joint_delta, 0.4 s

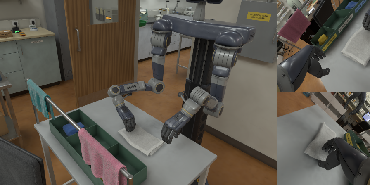R joints -16 11 32 80 35 -99 -101, 393 -141 21, 0 8 -100, 2 100 8, 41, tips 15 19 124, 21 75 125, 4 75 125, -13 75 122, -27 78 109. L joints 15 2 -8 119 16 -87 -22, 418 186 163, 0 0 -100, -94 34 0, 43, tips 15 -18 124, 21 -76 125, 4 -76 125, -13 -76 122, -27 -78 109. Torso joints 677. Base. Camera 1069 623 794, -62 -63 -46, -73 68 4

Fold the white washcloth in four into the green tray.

R502500499487499510492501i500500500r500500500l500500500 L500501500499500500500501t500500500m500500500r500500500l500500500 B500500500
